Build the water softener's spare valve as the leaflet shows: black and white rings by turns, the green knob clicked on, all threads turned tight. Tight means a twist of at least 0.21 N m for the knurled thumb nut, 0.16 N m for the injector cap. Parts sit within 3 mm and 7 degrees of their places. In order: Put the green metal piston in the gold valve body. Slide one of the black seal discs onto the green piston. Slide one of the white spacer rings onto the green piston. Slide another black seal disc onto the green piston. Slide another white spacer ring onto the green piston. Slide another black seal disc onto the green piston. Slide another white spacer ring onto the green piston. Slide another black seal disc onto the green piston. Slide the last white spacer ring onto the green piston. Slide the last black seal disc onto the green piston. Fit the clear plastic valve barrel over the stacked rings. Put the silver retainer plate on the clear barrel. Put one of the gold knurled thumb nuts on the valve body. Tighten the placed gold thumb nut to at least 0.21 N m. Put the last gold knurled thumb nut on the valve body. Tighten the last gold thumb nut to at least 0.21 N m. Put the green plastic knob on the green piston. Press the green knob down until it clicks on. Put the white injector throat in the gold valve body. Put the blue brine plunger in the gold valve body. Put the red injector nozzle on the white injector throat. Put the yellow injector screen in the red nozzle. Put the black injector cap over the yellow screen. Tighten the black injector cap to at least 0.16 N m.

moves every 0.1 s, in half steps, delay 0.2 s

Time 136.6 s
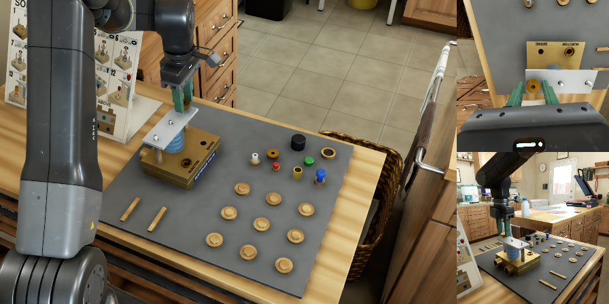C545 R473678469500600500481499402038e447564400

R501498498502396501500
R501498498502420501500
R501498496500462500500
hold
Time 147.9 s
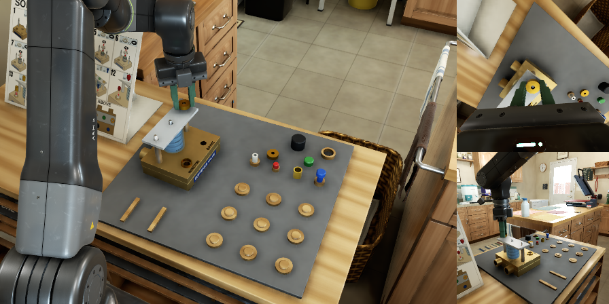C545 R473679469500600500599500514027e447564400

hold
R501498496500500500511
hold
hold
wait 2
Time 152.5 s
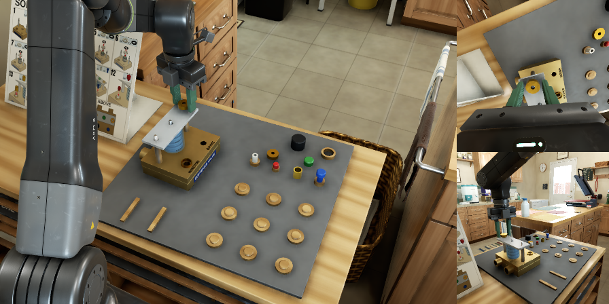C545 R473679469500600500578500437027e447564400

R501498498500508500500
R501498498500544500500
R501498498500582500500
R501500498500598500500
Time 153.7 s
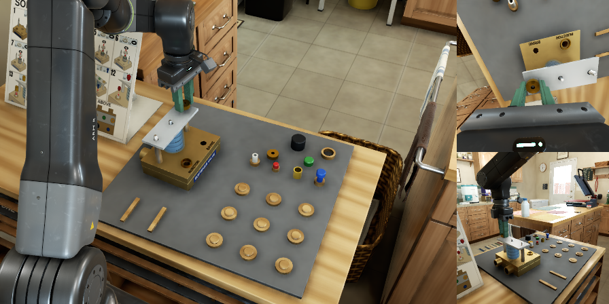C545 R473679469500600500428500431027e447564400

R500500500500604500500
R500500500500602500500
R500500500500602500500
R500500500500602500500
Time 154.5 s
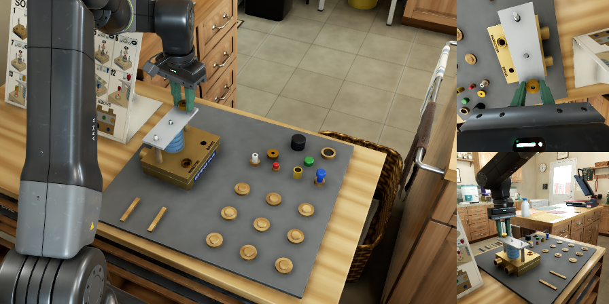C545 R473679469500600500431500572027e447564400

R502500499501602498500
R502500499500602500500
R502500499500602500500
R502500499501602498500
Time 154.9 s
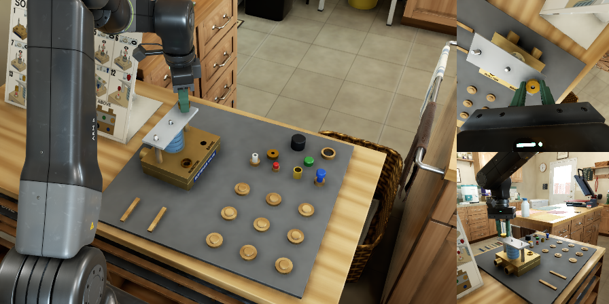C545 R473679469500600500502500600027e447564400

R502500499501604498500
R501500498500604500500
R501500498500602500500
R501500498500602500490
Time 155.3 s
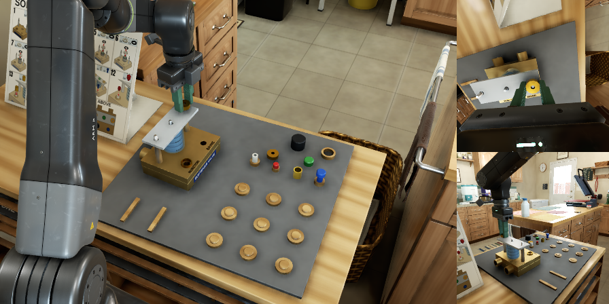C545 R473679469500600500572500569027e447564400

R501500498500596500500
R501500498500560500500
hold
hold
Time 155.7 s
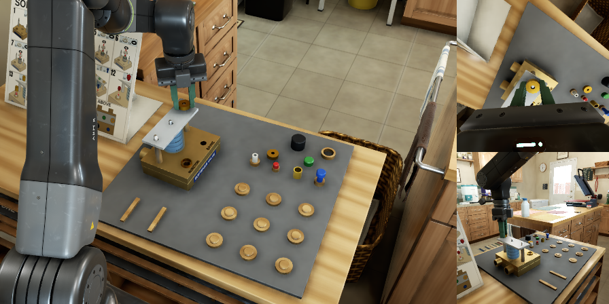C545 R473679469500600500599500512027e447564400

R501500498500500500500
hold
hold
R501500498500500500511
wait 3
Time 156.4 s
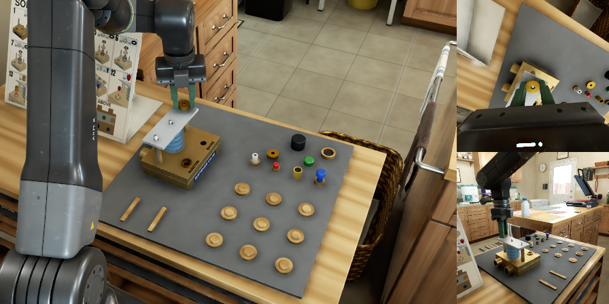C545 R473679469500600500599500510033e447564400

R501498496500476500500
R501496496500434500500
R501498498500406500500
R499498498500398500500
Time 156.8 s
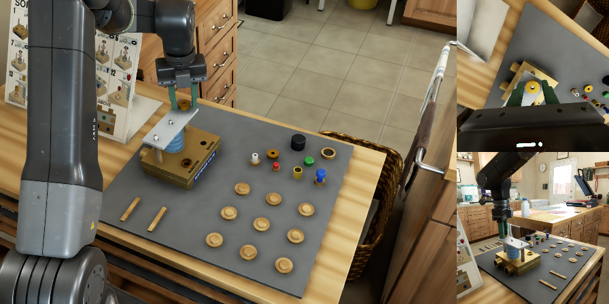C545 R473680469500600500594500533038e447564400

R499498498500398500500
R501498498500398500500
R501498498500398500500
R501500498500398500500
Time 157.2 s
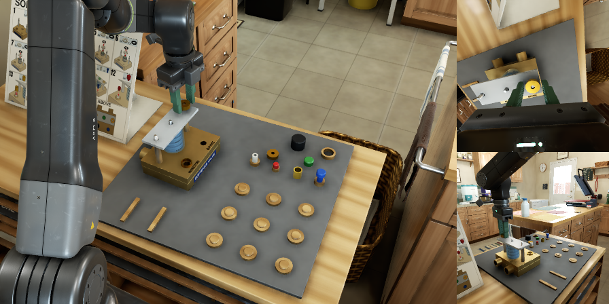C545 R473679469500600500544500590038e447564400

R501498498500398500500
R499498498500396500500
R499498498500396500500
R501500498500398500500
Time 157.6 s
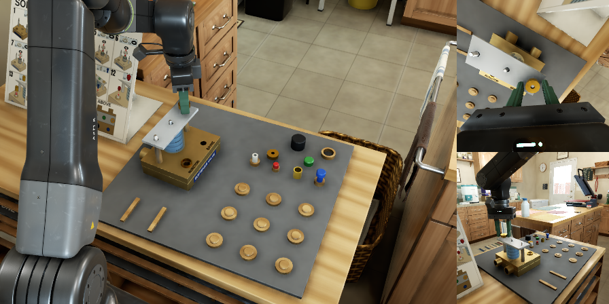C545 R473679469500600500458500591038e447564400

R501498498499398502500
R501498498499398502500
R501498498500398500500
R501500498500398500500
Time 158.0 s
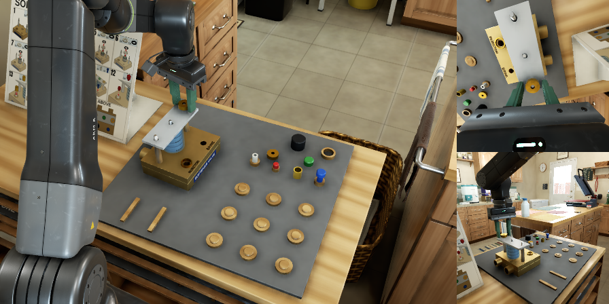C545 R473679469500600500410500544038e447564400

R499498498500398500500
R501498496502398501500
R501498496502396501500
R501498498500396500500
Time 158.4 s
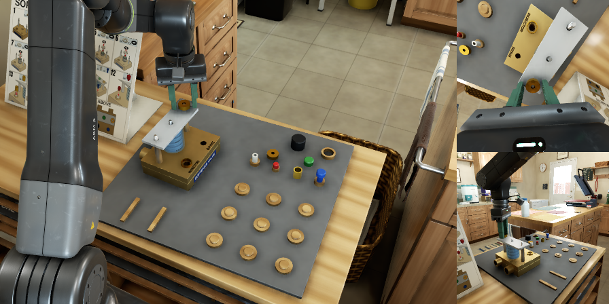C545 R473679469500600500409500458038e447564400

R501498498500398500500
R501500498500398500500
R501500498501398498500
R499498498501398498500
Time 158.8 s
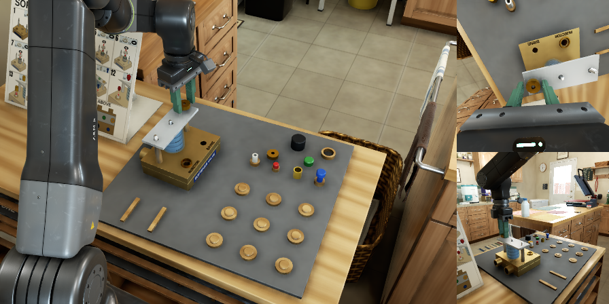C545 R473679469500600500456499410038e447564400

R499498498500398500500
R501498498500396500500
R501498498500396500500
R501498498500398500500
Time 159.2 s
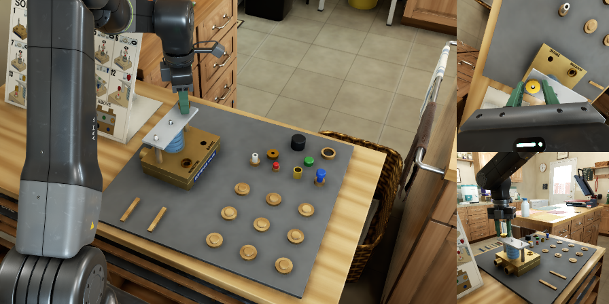C545 R473680469500600500533500406038e447564400

R501498498500422500500
R501500498500462500500
hold
hold
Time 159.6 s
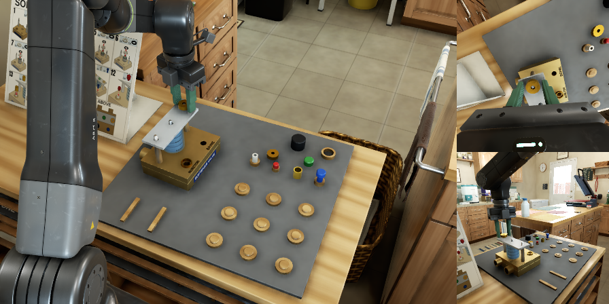C545 R473680469501600500578499437038e447564400

hold
R499498498500502500481
hold
hold
hold
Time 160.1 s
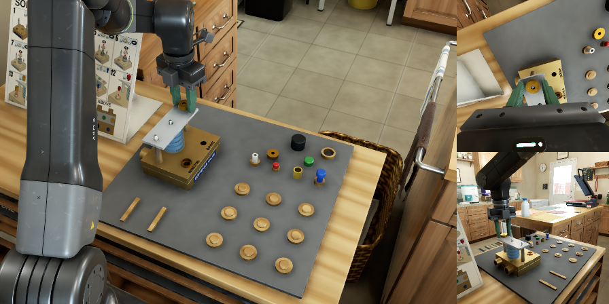C545 R473680469501600500578499437034e447564400

R501498498
hold
R501498498502522501500
R501498498502564501500
R501498498502594501500
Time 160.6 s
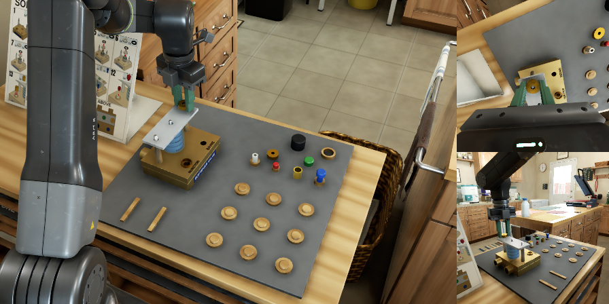C545 R473680469501600500573499432027e447564400

R501498498502602501500
R501498498502602501500
R501498498502602501500
R501498498502602501500
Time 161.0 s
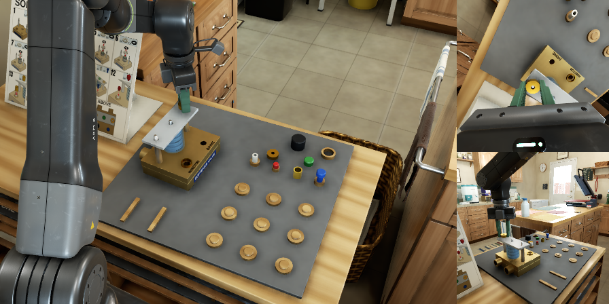C545 R473680469500600500508499400027e447564400

R501498498502604501500
R501498498502604501500
R501498498500602500500
R500498500500602500500
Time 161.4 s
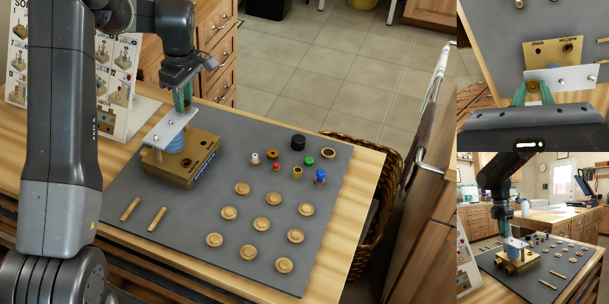C545 R473680469500600500428500431027e447564400

R500498500500602500500
R500498500500602500500
R501498498500604500500
R501498498500604500500
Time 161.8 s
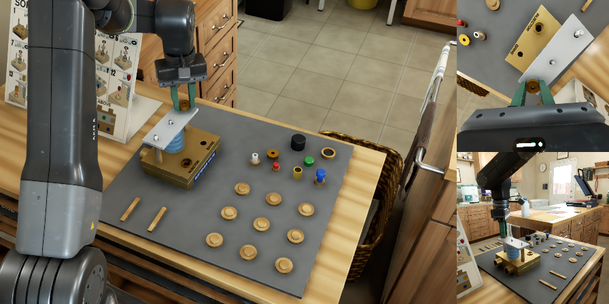C545 R473680469500600500400500502027e447564400

R501498498500602500500
R501498498500602500500
R501498498500602500500
R501498498500602500500
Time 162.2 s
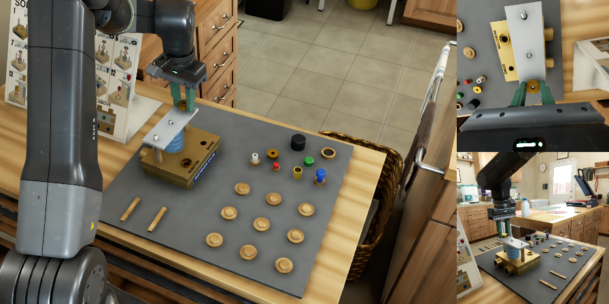C545 R473680469500600500431500572027e447564400

R501498498500604500500
R501498498500604500500
R502498499500602500500
R502498499500602500500
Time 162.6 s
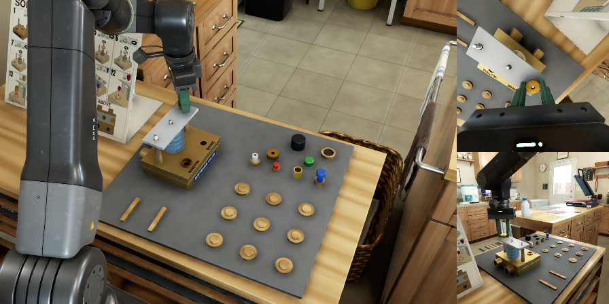C545 R473680469500600500502500600027e447564400

R501498498500602500500
R501498498500602500500
R501498498500604500500
R501498498500604500500
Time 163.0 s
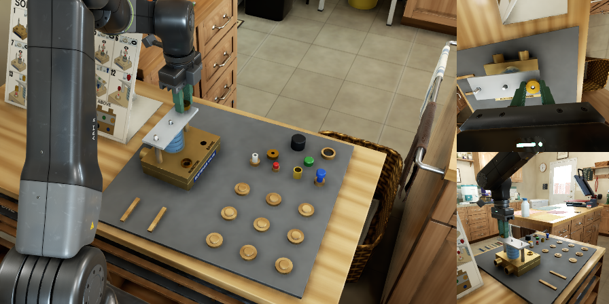C545 R473680469500600500572500569027e447564400

R501498498500602500500
R501498498500578500500
R501498498500538500500
hold
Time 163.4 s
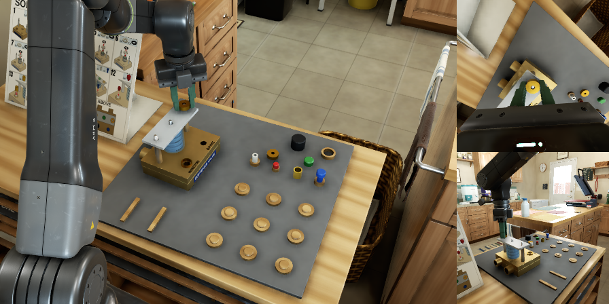C545 R473680469500600500599500512027e447564400

hold
R501498498500500500511
hold
hold
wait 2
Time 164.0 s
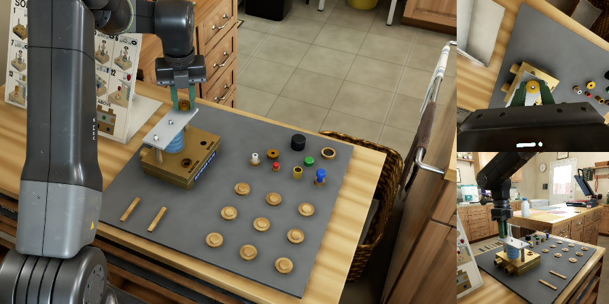C545 R473680469500600500599500510037e447564400

hold
R501498496500492500500
R501498496500456500500
R501498498500418500500
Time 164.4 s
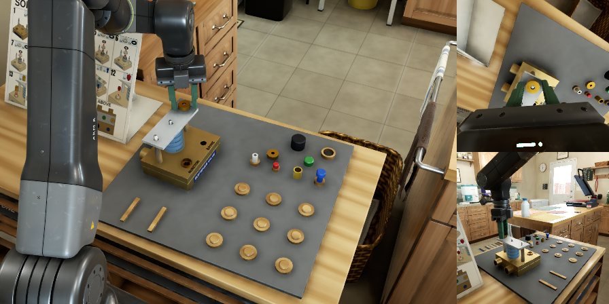C545 R473680469500600500599500513038e447564400

R499500498500402500500
R499500498500398500500
R501498498500396500500
R501498498500398500500
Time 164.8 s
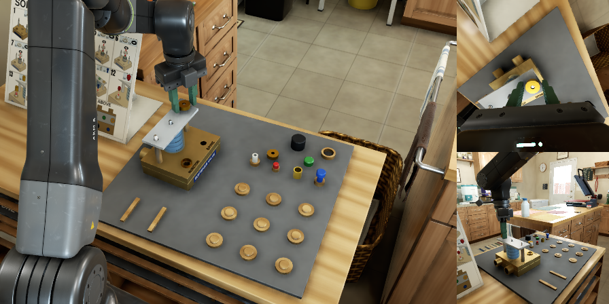C545 R473680469500600500560500580038e447564400

R501498498500398500500
R501498498500398500500
R501498498500398500500
R501498498500396500500
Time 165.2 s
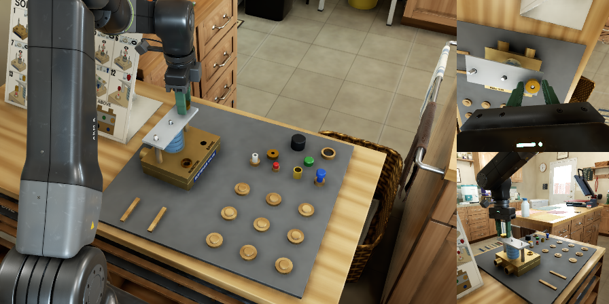C545 R473680469500600500496500600038e447564400

R499498498500396500500
R499500498500398500500
R501500498500398500500
R501498498500398500500
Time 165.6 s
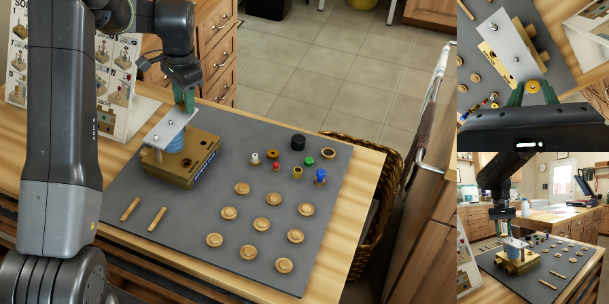C545 R473680469500600500427500568038e447564400

R501498498500398500500
R501498496500398500500
R501498496500398500500
R499498498500398500500
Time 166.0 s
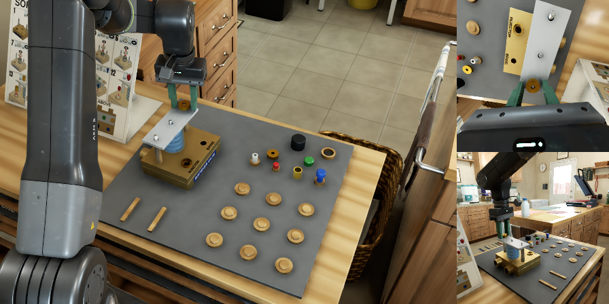C545 R473680469500600500400500496038e447564400

R499498498500396500500
R501498498500396500500
R501498498500398500500
R501500498500398500500
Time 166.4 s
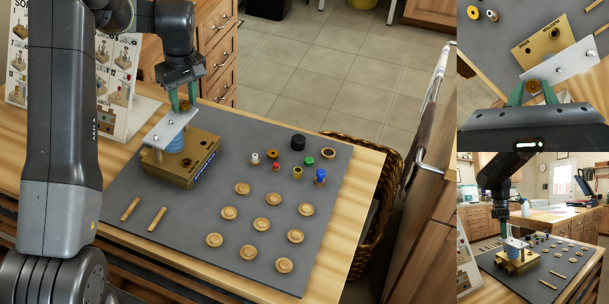C545 R473680469500600500432500426038e447564400

R501500498502398501500
R501498498502398501500
R501498498500398500500
R501498498501398498500
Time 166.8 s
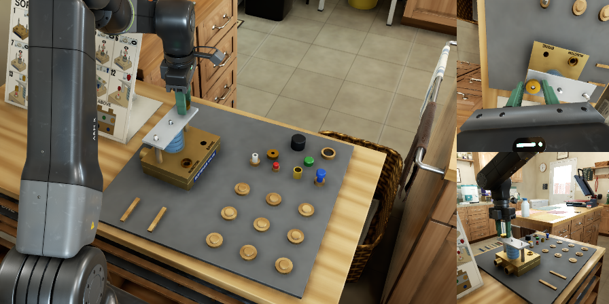C545 R473680469500600500504500400038e447564400

R499498498500396500500
R499498498500404500500
R501500498500442500500
R501498498500480500500
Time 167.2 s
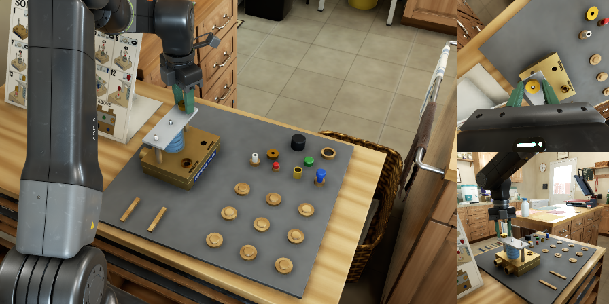C545 R473680469500600500572500431038e447564401

R501498498
hold
R501498498502500501481
hold
hold
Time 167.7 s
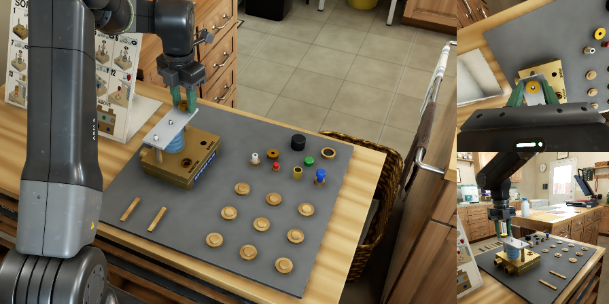C545 R473680469500600500578500437038e447564400

hold
R499500498500508500500
R499500498500544500500
R499500498500582500500
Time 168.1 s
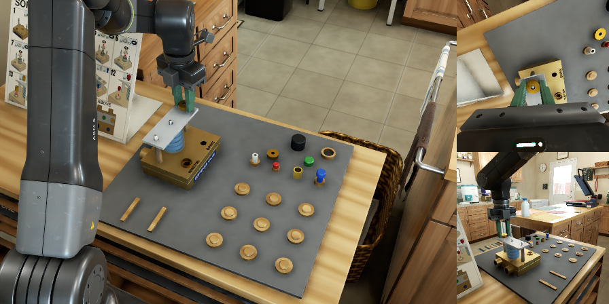C545 R473680469500600500577500437027e447564400

R499500498500598500500
R499500498500602500500
R499500498500602500500
R499500498500602500500
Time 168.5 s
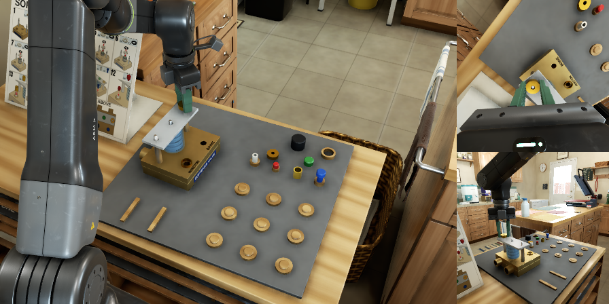C545 R473680469500600500518500402027e447564400

R499500498500602500500
R498500499500602500500
R498500499499602502500
R500500500500602500500
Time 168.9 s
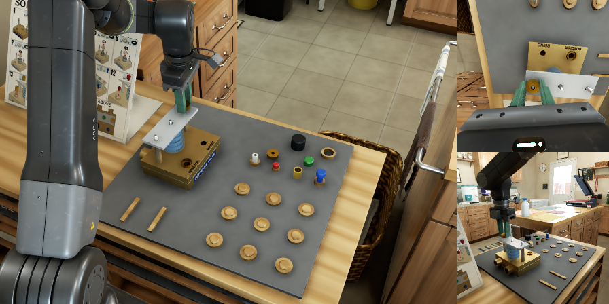C545 R473680469500600500452500412027e447564400

R500500500500602500500
R500500500500602500500
R500500500502602501500
R500500500502602501500
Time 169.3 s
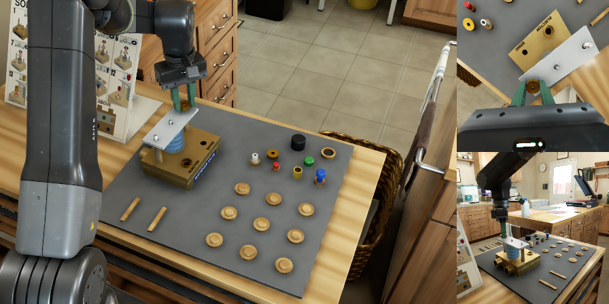C545 R473680469500600500402500481027e447564401

R500500500500602500500
R500500500500602500500
R502500501502602501500
R502500501502598501500
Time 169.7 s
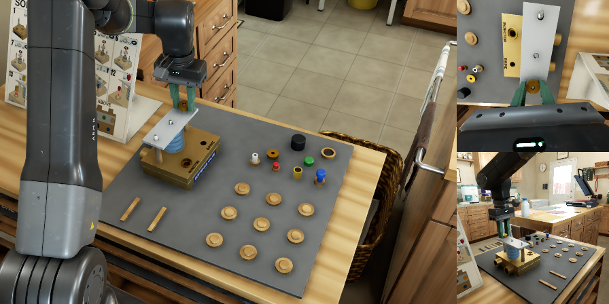C545 R473680469500600499417500556027e447564401

R502500501500584500500
R502500501500568500500
R502500499502540499500
hold
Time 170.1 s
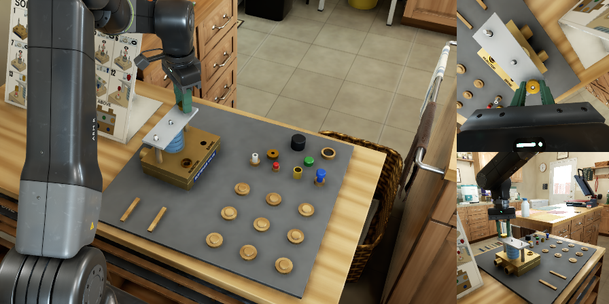C545 R472680469500600499466501594027e447565401

hold
R502500499500502500514
hold
hold
hold
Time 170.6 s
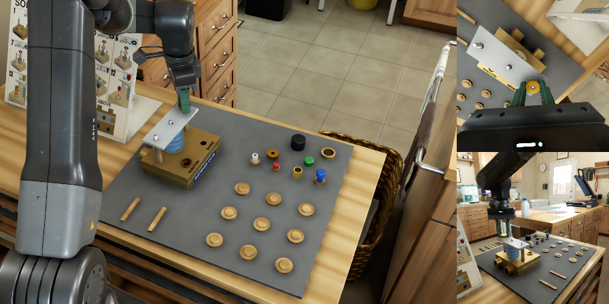C545 R473680469500600500471500596027e447564401

hold
hold
R501494496
R506478495
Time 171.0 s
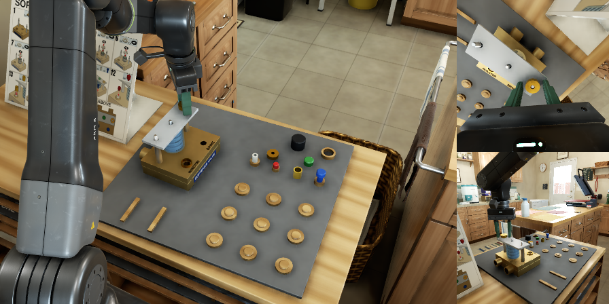C545 R473680469500600500472500596041e447564401

R516464494500496500500
R545470489500490500500
R573486480500486500500
R590506477500482500500
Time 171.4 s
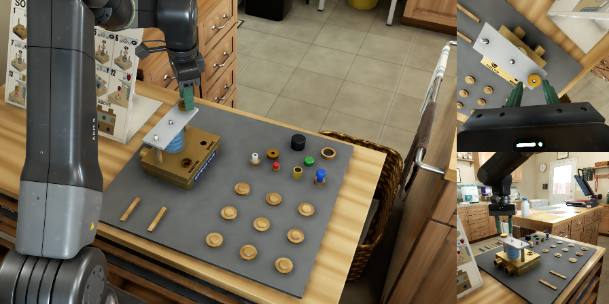C545 R480675467500600500467500594041e449563398

R595524474500480500500
R595538474500480500500
R593546476500480500500
R590550477501482498500
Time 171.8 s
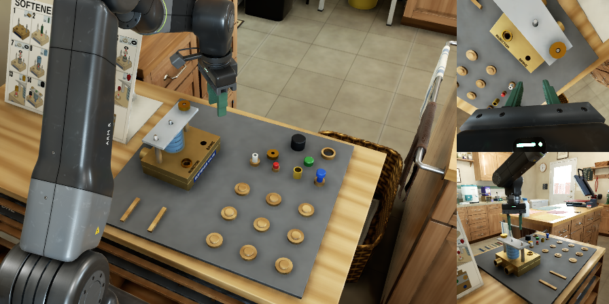C545 R501681462499600500453500588041e460566399

R586554478501482498500
R577556479500484500500
R570556481500486500500
R553548485501488498500
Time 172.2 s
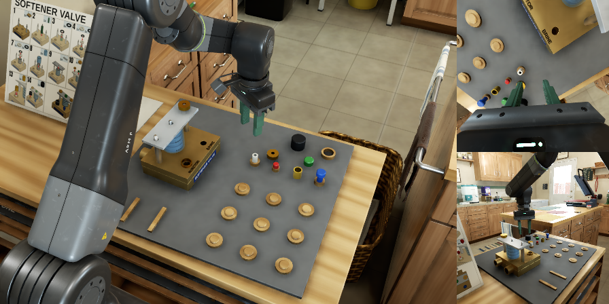C545 R519693458499600500442500582041e473573403

R534538489501492498500
R520526496502496499500
R509520497
R503510497
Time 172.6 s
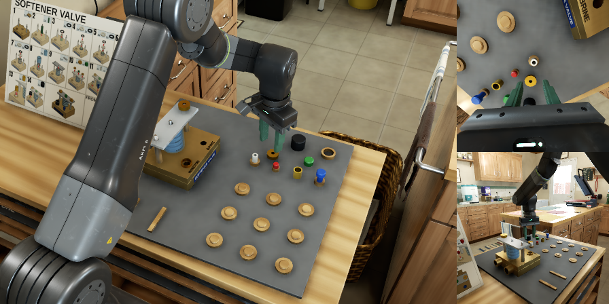C545 R526701456500600500438500578041e479580406

R501504498
R501502498
hold
hold
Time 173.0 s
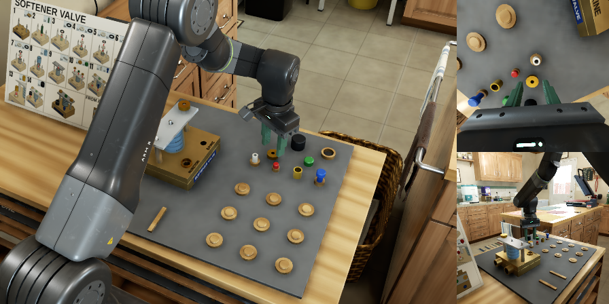C545 R527703456500600500438500578041e480581406

hold
hold
hold
R496498499
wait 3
R499512498
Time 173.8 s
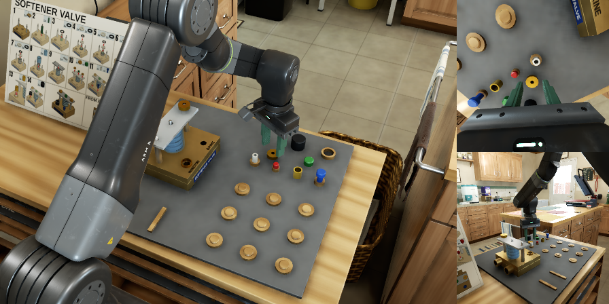C545 R527703456500600500438500578041e480581406

R499524498
R499524498
R498516499500498500500
R499510498
